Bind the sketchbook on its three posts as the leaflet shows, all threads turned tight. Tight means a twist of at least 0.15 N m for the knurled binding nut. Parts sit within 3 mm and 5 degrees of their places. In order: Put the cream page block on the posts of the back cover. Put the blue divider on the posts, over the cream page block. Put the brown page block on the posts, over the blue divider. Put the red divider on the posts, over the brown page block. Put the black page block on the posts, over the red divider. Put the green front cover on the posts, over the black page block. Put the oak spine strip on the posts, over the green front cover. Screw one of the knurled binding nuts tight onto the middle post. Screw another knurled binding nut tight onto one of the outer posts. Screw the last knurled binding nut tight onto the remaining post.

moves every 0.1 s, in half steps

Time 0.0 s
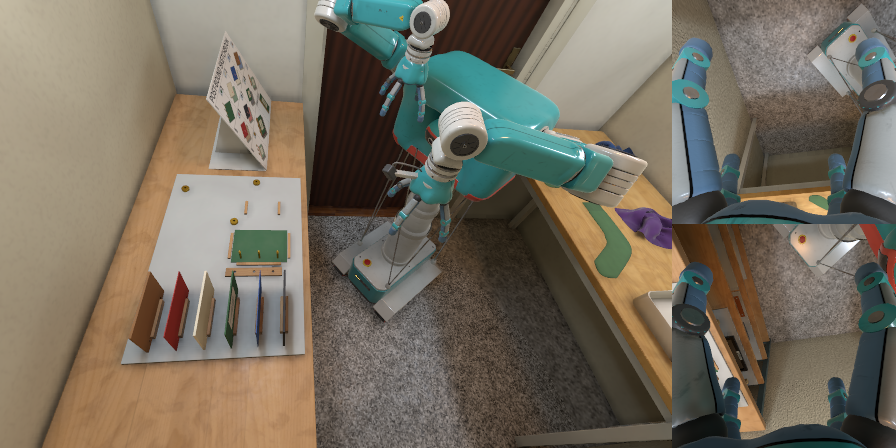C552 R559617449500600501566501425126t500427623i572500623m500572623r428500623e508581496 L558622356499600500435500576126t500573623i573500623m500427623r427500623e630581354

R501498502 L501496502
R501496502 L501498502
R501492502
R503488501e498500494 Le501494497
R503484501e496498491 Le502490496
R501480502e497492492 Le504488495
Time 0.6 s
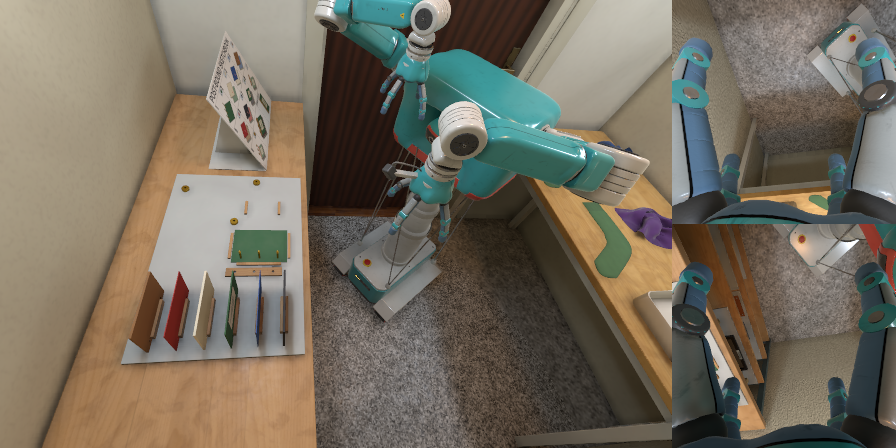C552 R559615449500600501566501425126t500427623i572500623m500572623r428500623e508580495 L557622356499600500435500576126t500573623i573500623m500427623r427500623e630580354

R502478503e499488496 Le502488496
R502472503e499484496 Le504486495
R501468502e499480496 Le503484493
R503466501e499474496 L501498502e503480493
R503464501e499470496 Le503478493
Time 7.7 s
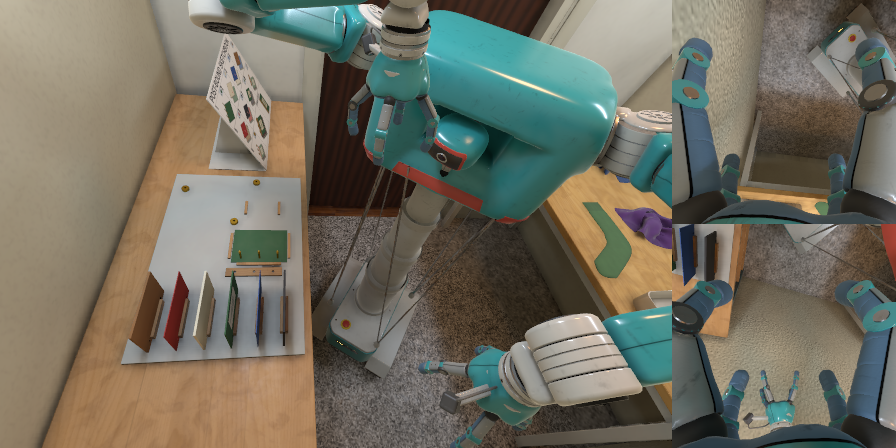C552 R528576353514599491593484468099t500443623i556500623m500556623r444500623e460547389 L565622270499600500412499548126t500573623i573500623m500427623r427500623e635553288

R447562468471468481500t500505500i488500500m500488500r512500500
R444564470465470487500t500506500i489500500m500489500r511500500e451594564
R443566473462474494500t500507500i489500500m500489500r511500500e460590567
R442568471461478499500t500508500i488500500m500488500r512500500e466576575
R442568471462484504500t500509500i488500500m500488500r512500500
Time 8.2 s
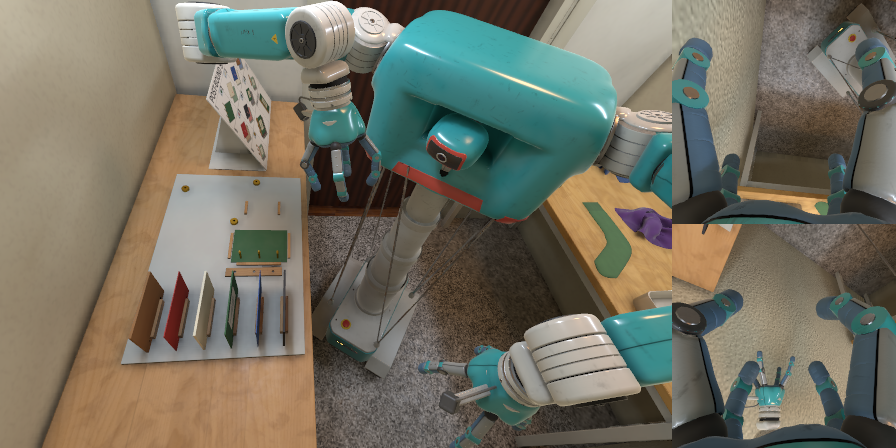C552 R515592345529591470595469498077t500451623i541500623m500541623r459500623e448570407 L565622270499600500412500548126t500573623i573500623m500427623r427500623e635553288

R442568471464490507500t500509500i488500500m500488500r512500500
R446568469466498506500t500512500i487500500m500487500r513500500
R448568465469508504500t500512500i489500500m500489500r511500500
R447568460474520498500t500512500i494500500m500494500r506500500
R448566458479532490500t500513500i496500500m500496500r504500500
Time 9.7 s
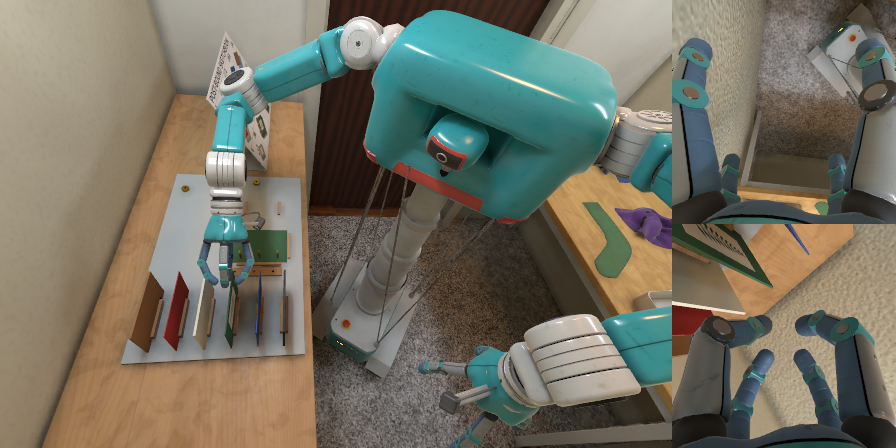C552 R463647322507565424504424435030t500478623i521500623m500521623r479500623e456615435 L565622270499600500412500548126t500573623i573500623m500427623r427500623e635553288

R439548528506552441500
R447540528505546446500
R456534527503538455500
R463530527503532462500
R473526520502524470500
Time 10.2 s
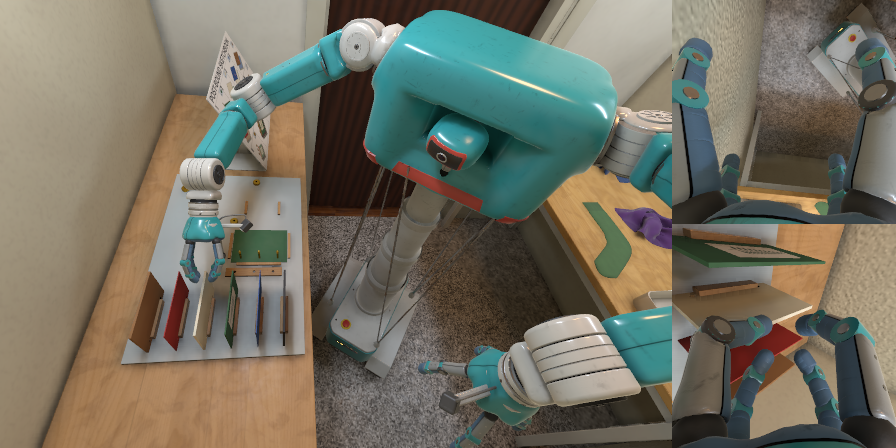C552 R449658329508565424445440442030t500478623i522500623m500522623r478500623e461621440 L565622270499600500412500548126t500573623i573500623m500427623r427500623e635553288

R483520514501518480500
R491514508501510490500
R496508505
hold
hold
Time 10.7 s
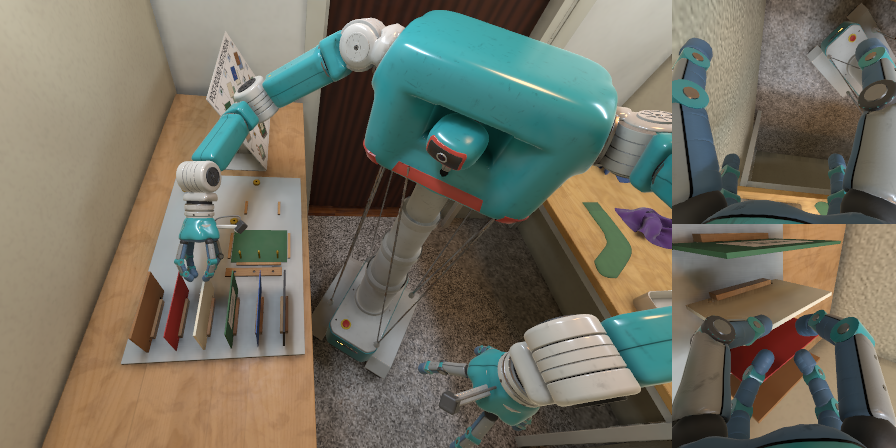C552 R446662331508565424434446447030t500478623i522500623m500522623r478500623e462623441 L565622270499600500412500548126t500573623i573500623m500427623r427500623e635553288

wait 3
R501494502
hold
hold
R501500502
R503508501
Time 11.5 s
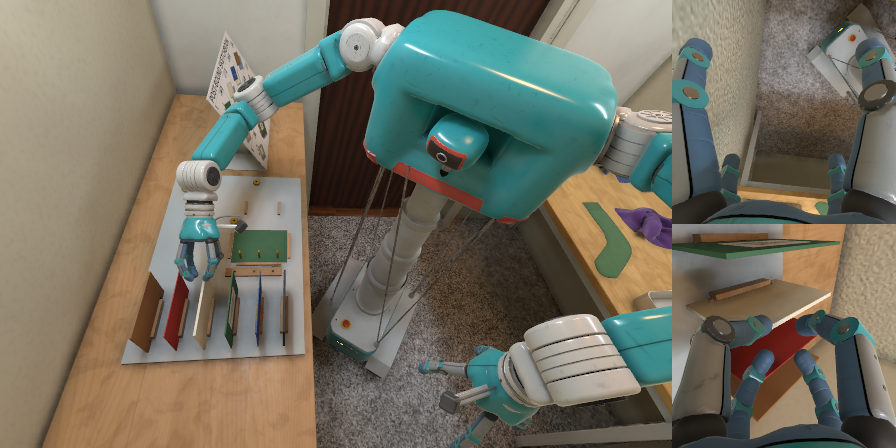C552 R446662331508565424435446447030t500478623i522500623m500522623r478500623e462623441 L565622270499600500412500548126t500573623i573500623m500427623r427500623e635553288

R504518502
R504524502t500505500i496500500m500496500r504500500
R503526501t500506500i495500500m500495500r505500500
R503526501m500495500r505500500
R503520501t500503498i496500498m500496498r504500498
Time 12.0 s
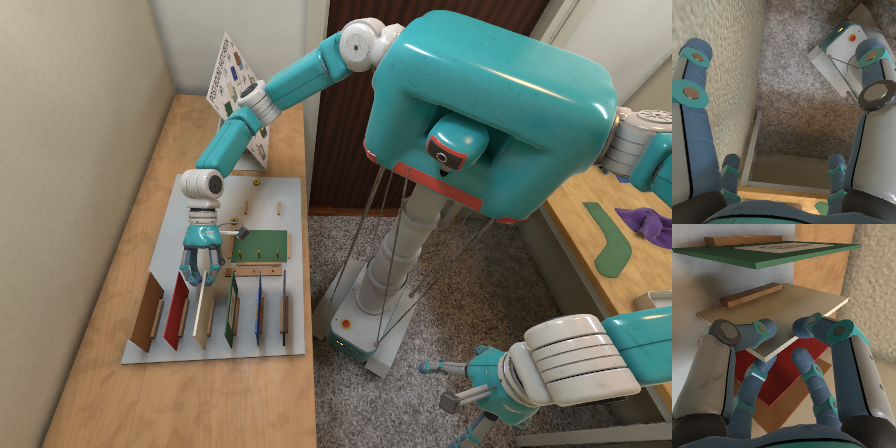C552 R447669331508565424435446447022t500483623i518500623m500518623r482500623e464625440 L565622270499600500412500548126t500573623i573500623m500427623r427500623e635553288

R503512501t500508496i488500495m500488495r512500495
Rt500503499i497500499m500497499r503500499
Rt500505498i493500497m500493497r507500497
Rt500508496i488500494m500488494r512500494
Rt500516490i478500485m500478485r522500485
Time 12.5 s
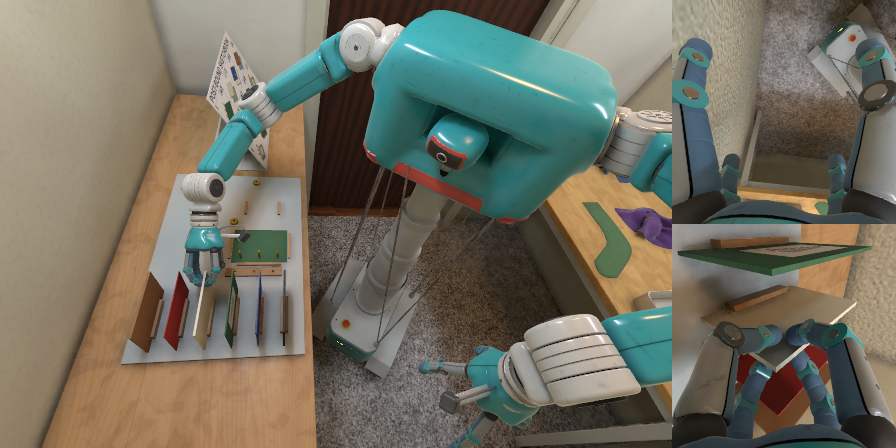C552 R447671331508565424434446447008t500489621i511500620m500511620r490500620e465626440 L565622270499600500412500548126t500573623i573500623m500427623r427500623e635553288

Rt500517490i477500484m500477484r523500484
R501490502t500515490
R501480502497500499500
R501464502i478500484
R501452504496502498500
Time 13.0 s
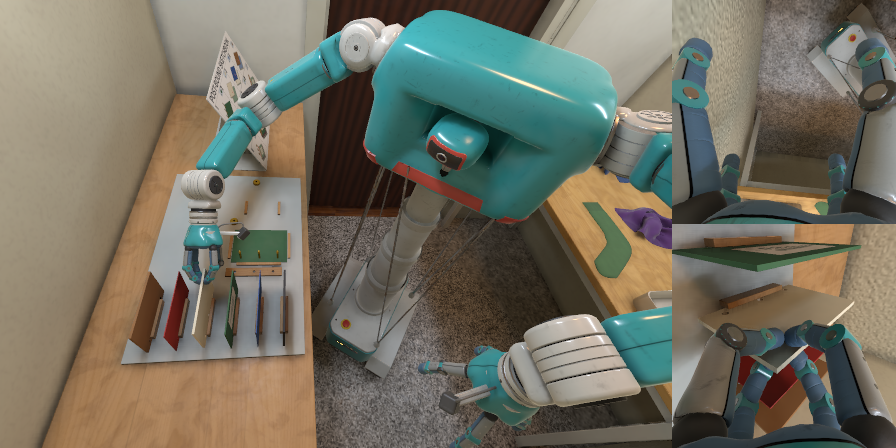C552 R447668331508564424434446448005t500491620i510500620m500509620r491500620e464625441 L565622270499600500412500548126t500573623i573500623m500427623r427500623e635553288

R500444507491506494500m500478484
R499446513486512490500
R501458519482518488500
R500468522480522487500
R501476523478524486500
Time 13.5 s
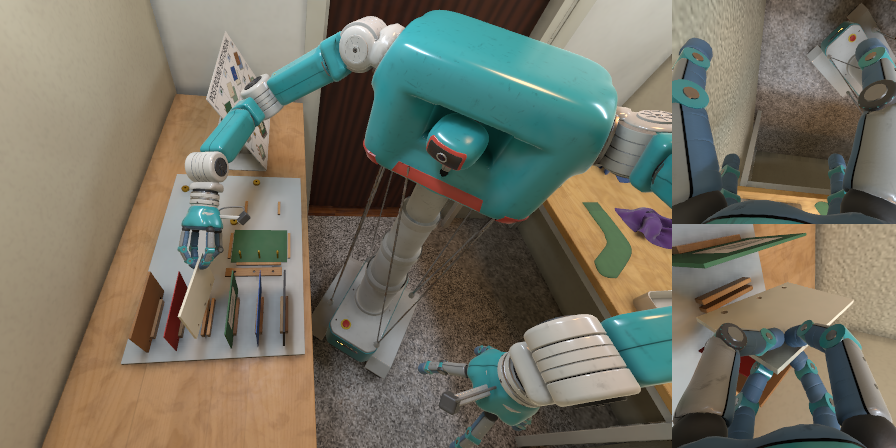C552 R447655334503553415424446464005t500491620i510500620m500509620r491500620e466625449 L565622270499600500412500548126t500573623i573500623m500427623r427500623e635553288

R502480525478526486500
R503482529480528484500
R502484532480528484500
R502488535480526484500
R500492536482526483500
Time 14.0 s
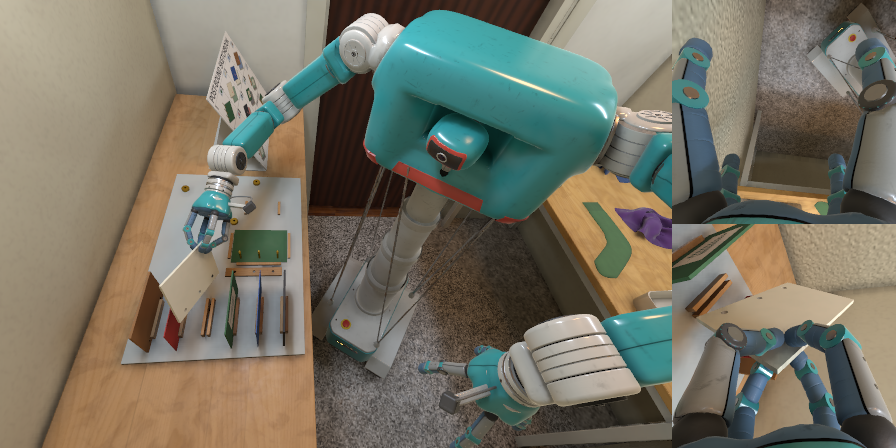C552 R447651342487537408411454494005t500491620i510500620m500509620r491500620e479634459 L565622270499600500412500548126t500573623i573500623m500427623r427500623e635553288

R498494537482528483500
R499496539482528483500
R503498541482526483500
R506500542483526482500
R512504543482526481500
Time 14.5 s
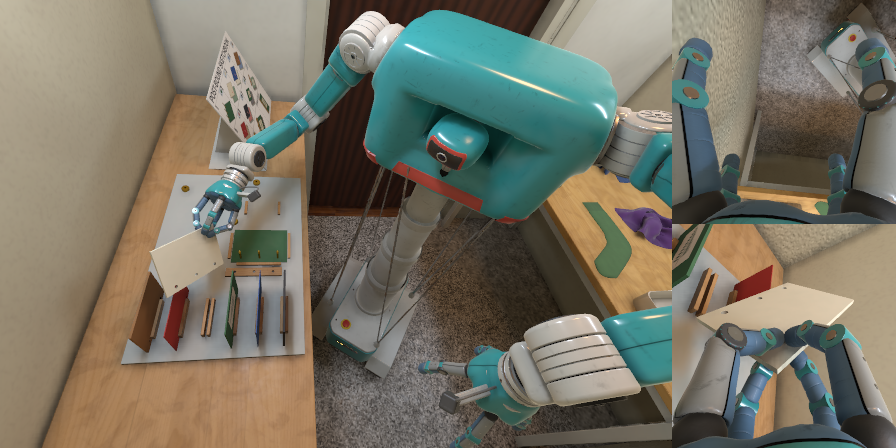C552 R446650352469525408407471524005t500491620i510500620m500509620r491500620e499644464 L565622270499600500412500548126t500573623i573500623m500427623r427500623e635553288

R518506546481524482500
R525508548481524482500
R532512548482524481500
R542514549481524479500
R549516549481522479500
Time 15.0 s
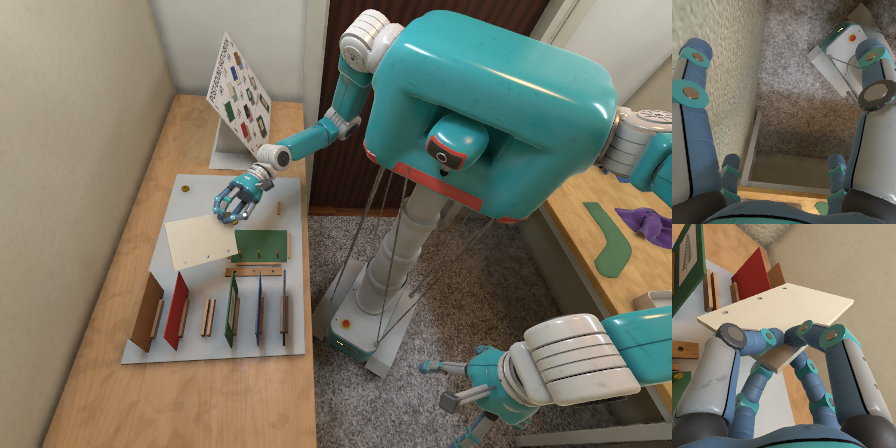C552 R453653365452517414412495548005t500491620i510500620m500509620r491500620e526647466 L565622270499600500412500548126t500573623i573500623m500427623r427500623e635553288

R554520548481522479500
R558524551480522480500t500513491i477501483m500478483r521501485
R559526550478520478500
R559528550478518478500
R557532546477516477500
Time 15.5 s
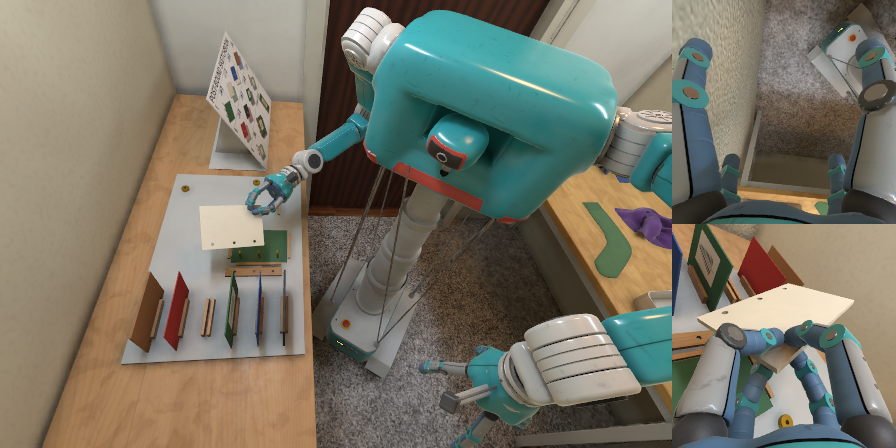C552 R466659377440513421423519561005t500491620i510500620m500509620r491500620e548640474 L565622270499600500412500548126t500573623i573500623m500427623r427500623e635553288

R554536546477516477500
R548540543476514478500
R541542540476512478500
R530546535478510478500
R522544529481510479500
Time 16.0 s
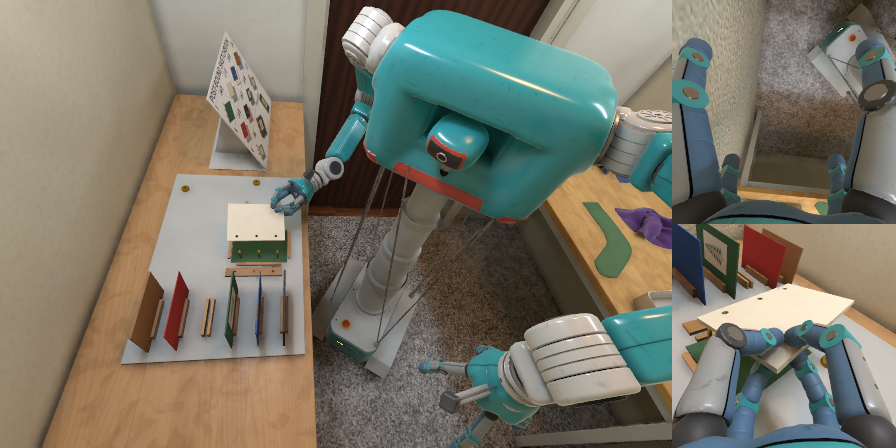C552 R480672390432511427441551563005t500491620i510500620m500509620r491500620e544633486 L565622270499600500412500548126t500573623i573500623m500427623r427500623e635553288

R512534518486506486500
R505522511492504491500
R502510506497502495500
hold
R500498500
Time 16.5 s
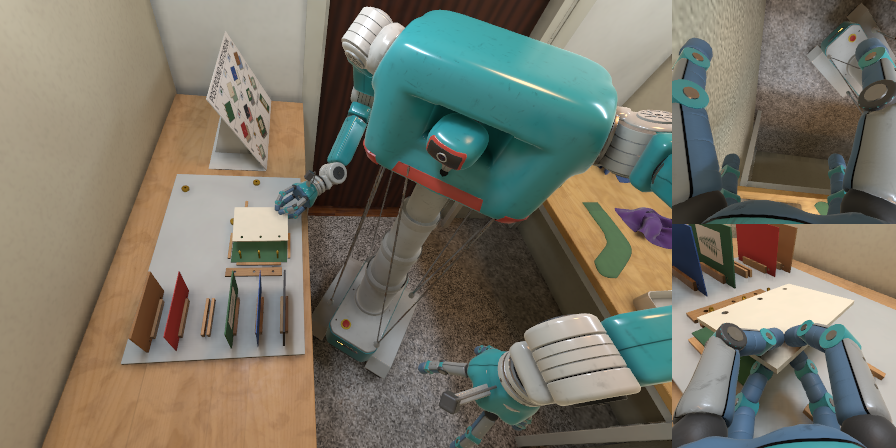C552 R481678393430511429448560560005t500491620i510500620m500509620r491500620e542633487 L565622270499600500412500548126t500573623i573500623m500427623r427500623e635553288

hold
hold
hold
hold
R500498500
